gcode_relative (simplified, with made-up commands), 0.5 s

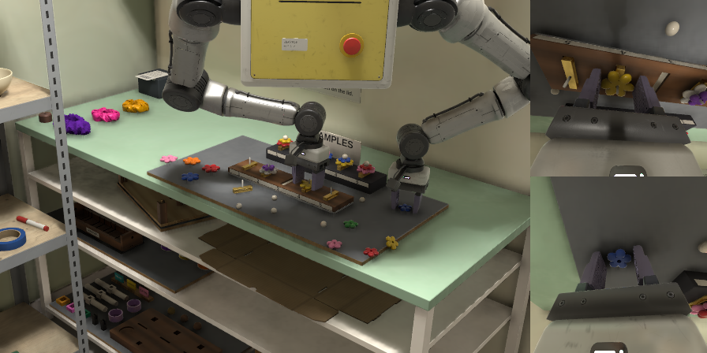R 188 -260 26, 0 0 -100, 37 93 0, 44. L 250 -11 58, 0 0 -100, 65 76 0, 52. Base. Camera -1465 89 836, 91 1 -41, 1 -100 1

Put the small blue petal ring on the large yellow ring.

T1 G91 G1 X0.0 Y0.1 Z-1.0 A0.0 B0.0 C0.5 S34.4
T2 G91 G1 X0.1 Y0.1 Z0.0 A-0.4 B0.2 C0.0 S61.7
